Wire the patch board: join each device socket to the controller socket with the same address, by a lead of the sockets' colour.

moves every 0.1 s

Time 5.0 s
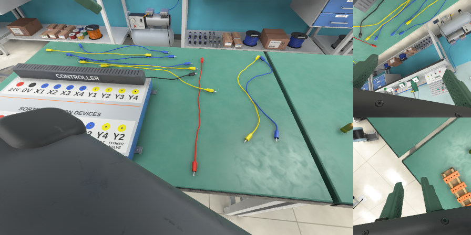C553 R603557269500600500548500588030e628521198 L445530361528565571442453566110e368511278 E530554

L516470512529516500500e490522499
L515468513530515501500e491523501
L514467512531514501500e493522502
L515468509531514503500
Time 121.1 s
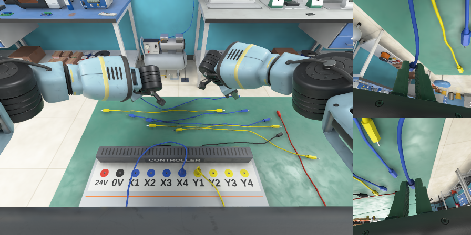C551 R563614369562578510489496599011e570548303 L454615370458576549431508428012e418549299 E500551

R490459497501504516500 L497458493495491484500
R488460497502504516500 L496459493495490484500
R484466494502504516500 L495465491496490484500
R480472491501504516500 L492470489496490484500
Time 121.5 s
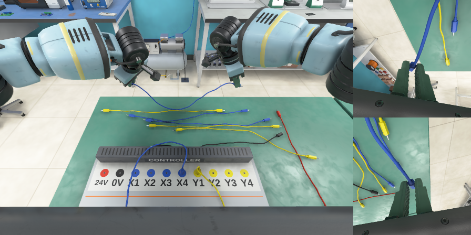C551 R557597367542590509496492600011e580537301 L453598366471588539446518418012e409541296 E500551

R476477489501504516500 L490477487495491484500
R473480489502504516500 L488480486495491484500
R471483488502504516500 L487483485496490484500
R470484487501504516500 L487484484496490484500
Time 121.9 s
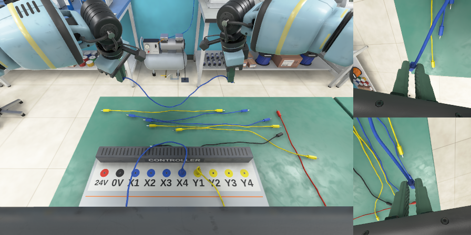C551 R546588362520598509504490599011e586533299 L448588360489595530463524410012e397539291 E500551

R469485486501503516500 L487486484496491484500e473498484
R467486486501503516500 L486487484495491484500
R466487485501504516500 L485488483495490484500
R466488485502504516500 L485488483496490484500
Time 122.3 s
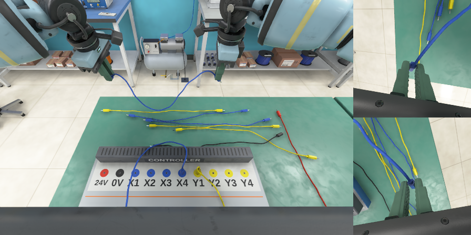C551 R532582355497599510512490599011e590532297 L442582353509597523483525405012e385539283 E500551

R467489485502504516500e509500497 L485489483496491484500
R466488485501504516500e509500496 L485489483496491484500
R466487485501504516500 L485489483495491484500
R465488485502503516500 L484488483495490484500
